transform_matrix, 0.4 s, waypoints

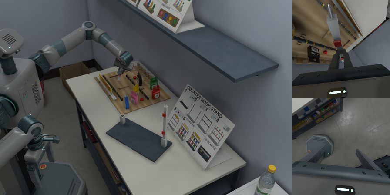R 354 -408 1014, 0 0 -100, 0 -100 0, 128. L 478 613 900, -28 59 -76, -94 -2 34, 15. Base. Camera 876 -1140 1999, -10 80 -60, 99 12 0
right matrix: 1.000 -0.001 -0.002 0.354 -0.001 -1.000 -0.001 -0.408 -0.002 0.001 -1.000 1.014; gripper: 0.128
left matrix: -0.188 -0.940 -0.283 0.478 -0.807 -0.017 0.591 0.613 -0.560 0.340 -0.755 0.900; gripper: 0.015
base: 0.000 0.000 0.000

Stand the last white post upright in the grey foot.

right matrix: 1.000 -0.001 -0.001 0.354 -0.001 -1.000 -0.001 -0.408 -0.001 0.001 -1.000 1.014
left matrix: -0.637 -0.748 -0.186 0.488 -0.675 0.425 0.603 0.557 -0.372 0.510 -0.776 0.939; gripper: 0.000
